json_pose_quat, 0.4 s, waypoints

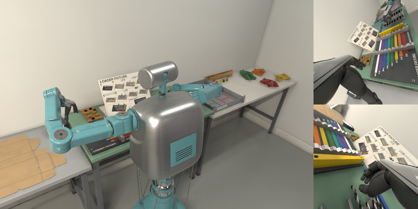R 413 -233 84, 9 5 -99, 85 51 11, 11, tips 15 36 123, 23 61 125, 6 62 125. L 400 418 228, 0 0 -100, -71 71 0, 96, tips 15 12 123, 21 -106 124, 4 -106 125. Base. Camera -765 658 970, 69 -51 -50, -57 -82 5
{"right": {"position": [0.413, -0.233, 0.084], "rotation": [0.027, 0.493, 0.868, 0.047], "gripper": 0.011, "thumb": [0.015, 0.036, 0.123], "index": [0.023, 0.061, 0.125], "middle": [0.006, 0.062, 0.125]}, "left": {"position": [0.400, 0.418, 0.228], "rotation": [0.002, -0.382, 0.924, -0.001], "gripper": 0.096, "thumb": [0.015, 0.012, 0.123], "index": [0.021, -0.106, 0.124], "middle": [0.004, -0.106, 0.125]}, "base": [0.000, 0.000, 0.000]}

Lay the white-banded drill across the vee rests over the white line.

{"right": {"position": [0.413, -0.335, 0.082], "rotation": [0.039, 0.605, 0.793, 0.049], "gripper": 0.009, "thumb": [0.015, 0.033, 0.125], "index": [0.024, 0.060, 0.126], "middle": [0.006, 0.060, 0.125]}, "left": {"position": [0.400, 0.419, 0.228], "rotation": [0.002, -0.382, 0.924, 0.000]}}
